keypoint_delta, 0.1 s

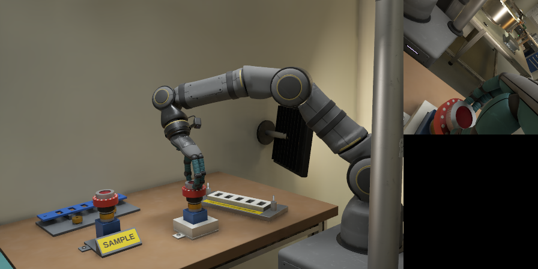R -31 300 1012, 0 100 1, 45 1 -89, 34, tips 12 15 104, 18 62 105, 4 62 105. Base. Camera 428, -1 18 98, 100 4 0

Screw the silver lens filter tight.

R500500501530500488469499509t503520495i499486497m500492498 B500500500
